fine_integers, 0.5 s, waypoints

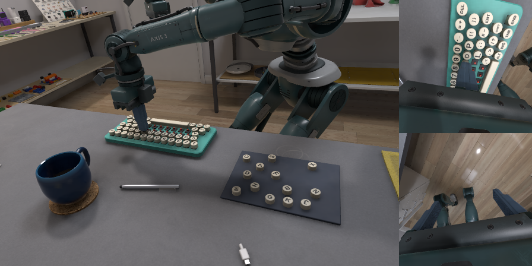R 382 -166 186, 0 0 -100, 0 -100 0, 110. L 560 155 46, -1 0 -100, -78 -63 1, 0. Base. Camera 647 794 385, -30 -80 -52, -91 41 -10
38229,-16631,18648,-31412,22,-7,11000,56048,15520,4611,28291,-13517,-92,0,0,0,0

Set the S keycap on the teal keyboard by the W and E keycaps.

38217,-16628,18622,-31413,19,-3,11000,43765,29667,6293,28933,-12042,-129,2300,11,-2,-3
